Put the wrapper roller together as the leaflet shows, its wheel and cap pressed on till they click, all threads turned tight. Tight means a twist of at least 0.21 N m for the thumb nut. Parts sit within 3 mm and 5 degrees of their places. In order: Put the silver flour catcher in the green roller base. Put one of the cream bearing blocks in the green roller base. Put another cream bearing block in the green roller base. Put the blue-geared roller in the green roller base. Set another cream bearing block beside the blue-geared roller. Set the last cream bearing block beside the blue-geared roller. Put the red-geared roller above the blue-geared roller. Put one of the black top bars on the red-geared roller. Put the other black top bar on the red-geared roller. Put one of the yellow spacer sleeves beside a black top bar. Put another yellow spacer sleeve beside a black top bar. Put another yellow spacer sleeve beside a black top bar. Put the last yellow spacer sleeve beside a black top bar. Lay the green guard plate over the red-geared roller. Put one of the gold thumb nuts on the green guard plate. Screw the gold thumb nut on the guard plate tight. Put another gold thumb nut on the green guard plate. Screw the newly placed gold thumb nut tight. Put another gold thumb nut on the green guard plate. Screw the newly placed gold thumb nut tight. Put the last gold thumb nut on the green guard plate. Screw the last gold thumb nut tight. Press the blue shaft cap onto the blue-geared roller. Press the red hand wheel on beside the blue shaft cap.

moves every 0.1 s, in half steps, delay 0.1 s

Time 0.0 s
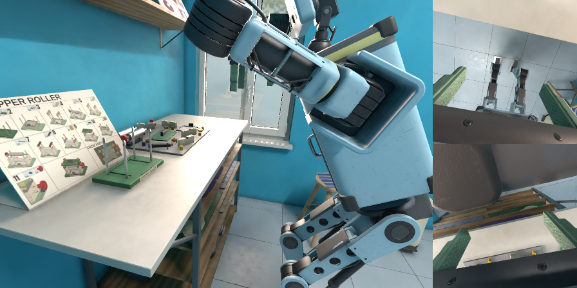C519 R554515482500600500472500404110e566476556 L517517431501600500528500596110e499481358

hold
R501506514 L494504482500500502500
R506514538 L488508455500500504500
R510522561 L481512427499500506500
R512528581e568552562 L475514408499500508500
R513534591e584558562 L472518398499500508500
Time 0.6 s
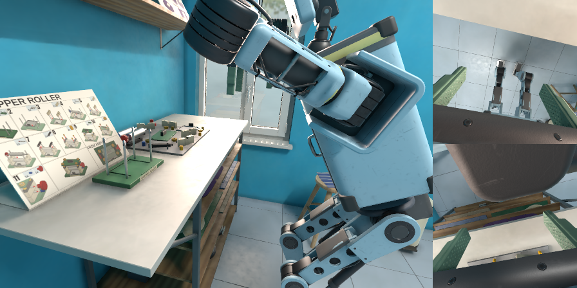C519 R555519492500600500472500404110e571482562 L513519419497600500528501596110e500484349

R513534593e594562557 L472518396497500508500e544528397
R517534595e601564549 L472518396497500508500e560520396
R521536594e608562538 L472516396499500508500e567528401
R527536592e615558527 L472516396499500508500
R531536592 L470518396497500510500
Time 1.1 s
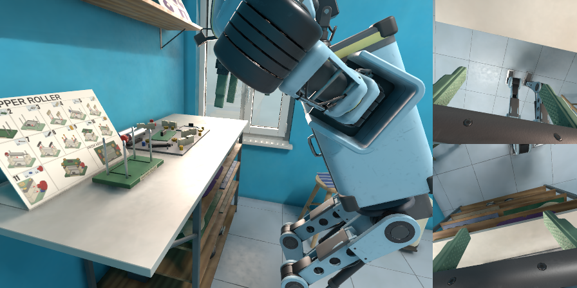C519 R561529518500600500472500404110e598499577 L505524391489599499528504596110e514492320

R535536589 L470518396497500510500
R540536587502500502500 L472518396499500508500
R546534584 L475516406499500508500
R552534581 L479512422497498508500
R552536581e609534462 L485508449
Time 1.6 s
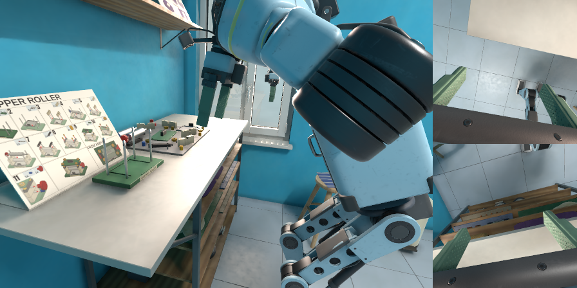C519 R572539541500600500472500404110e632512575 L497528364481598499528507596110e534505301

R552536579e600522452
R545530570e588496451 L498500498
R538524557e570480457
R524514536e544480472 L500500500
R509506515
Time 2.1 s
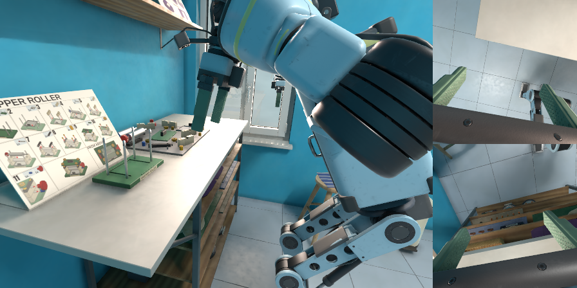C519 R585547559500600500472500404110e657514563 L496529360479598497527508596110e539508298

hold
hold
hold
B501499503
B503495512
B507491525
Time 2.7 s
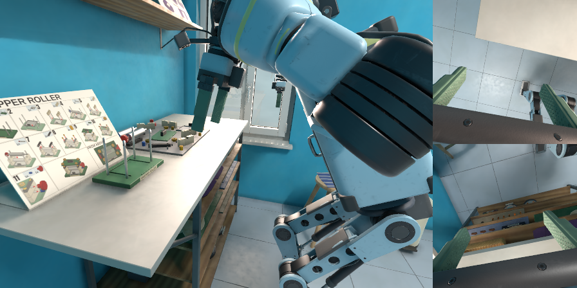C519 R585547560500600500472500404110e659513562 L496529360479598497527508596110e539508298

B511487538
B514483548
B517479557
B519477565
B521475571
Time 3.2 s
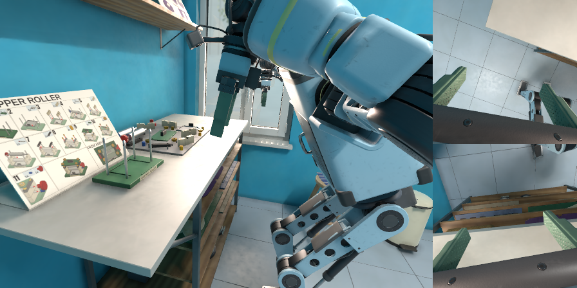C519 R562547564500600500487500401110e634513577 L504529352480598494512508599110e556508299

B522474575
B523474576
B523474576
B521474573
B520476569
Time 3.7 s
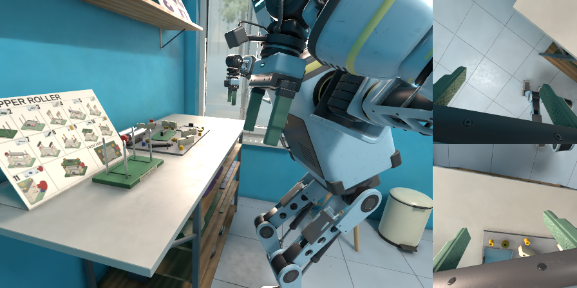C519 R517547562500600500515500401110e583513595 L520529343482598489484508598110e586508306

B518479561
B515482553
B512485543
B509488532
B506492520
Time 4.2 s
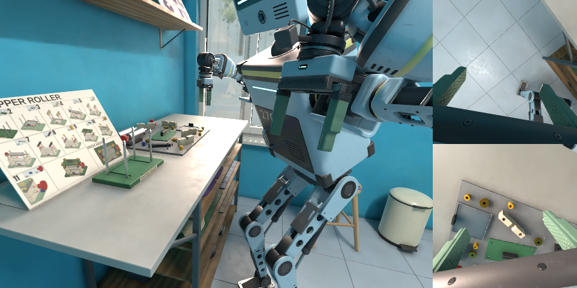C519 R483547552500600500537500407110e541513598 L535529339485598485463508592110e607508317

B502497509
hold
hold
hold
hold
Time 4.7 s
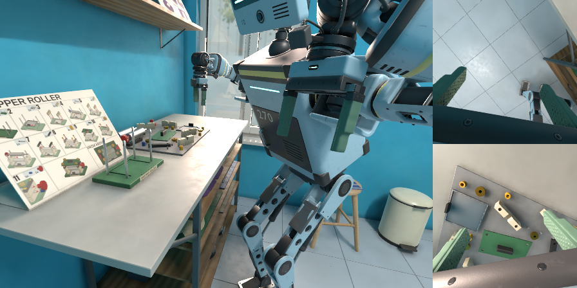C519 R479547549500600500540500408110e534513598 L538529338486598485459508591110e611508319

R492510519500508500490
R486520540500518500474
R479528556500526500500
R474532565500532500478
R472534567500532500500e520502500
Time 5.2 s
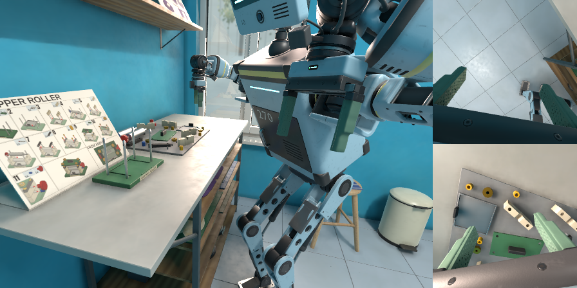C519 R476551557500600500529500404084e538512598 L538529338486598485459508591110e611508319

R470534567500532500482e512508501
R470534569500532500500
R472534569500532500482
R474534569502532500500
R474532567502532502488e496506500
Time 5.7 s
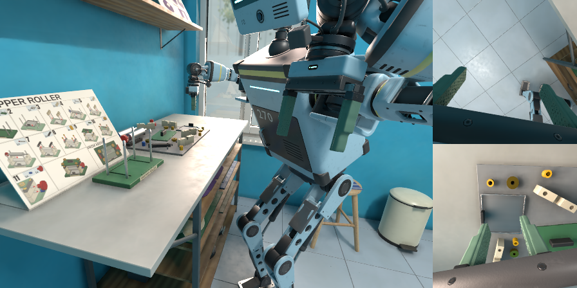C519 R468560576501600499498499400038e541512598 L538529338486598485459508591110e611507319

R477528556500528502500
R480522546500522500500
R488514525502512500500
R497504506
hold
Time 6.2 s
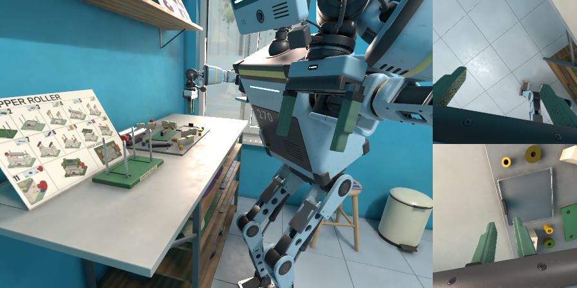C519 R463567590501600500476500403026e539513598 L538529338486598485459508591110e611507319

R500498500500500500500
R500500500
R500504500
R502524498
R502548498
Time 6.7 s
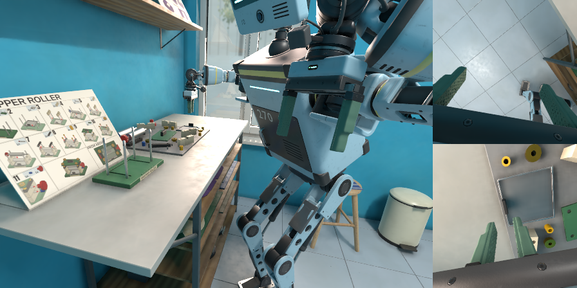C519 R463568589500600500476500403026e539513598 L538529338486598485459508591110e611507319

R502566498500502502500e502508500
R502572498e500512500
R502566500e496512500
R500554500
R500532500
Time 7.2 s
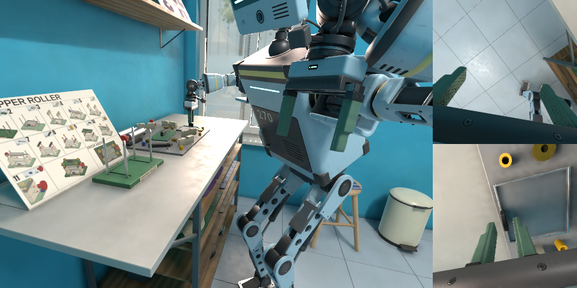C519 R464584589500600500475500403026e538514598 L538529338486598485459508591110e611508319

hold
hold
R500498500500500500474
hold
hold
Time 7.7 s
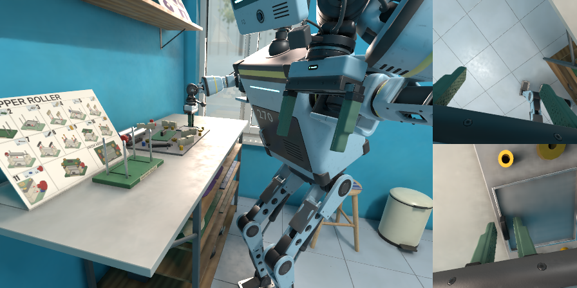C519 R464588589500600500475500403026e538515598 L538529338486598485459508591110e611507319

hold
R500496500
R500474500
R500446496
R499422486e506496499
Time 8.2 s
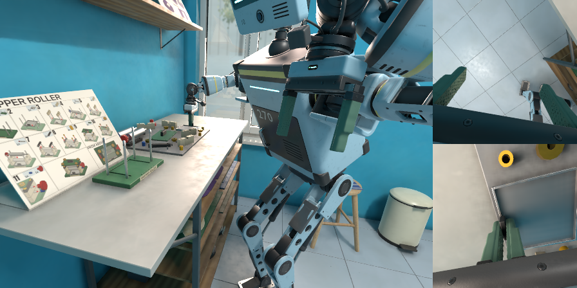C519 R464586589500600501475500403007e538514598 L538529338486598485459508591110e611507319

R497412472500506500500e500498500
R490428439498516498500e480498500
R484454411498526498500e462494500
R480474397500530498500e445500497
R480478393500530500500e437500494
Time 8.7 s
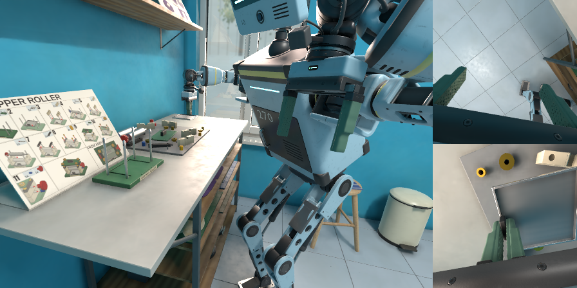C519 R461567576500600500464500407007e535513598 L538529338486598485459508591110e611508319

R482482391498530500500e431502490
R482482391498530500500e426500487
R482482393498530500500e418500480
R482482393498528498500
R480480391498528500500
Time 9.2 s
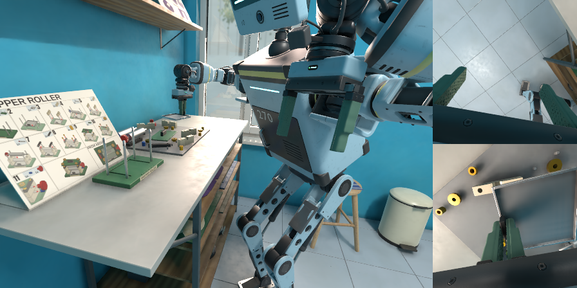C519 R456562547500600501440501420007e515513595 L538529338486598485459508591110e611508319

R482480393498530500500
R482480393498530500500
R480480393500530500500
R482482393500530500500
R482480393498530500500e417490428
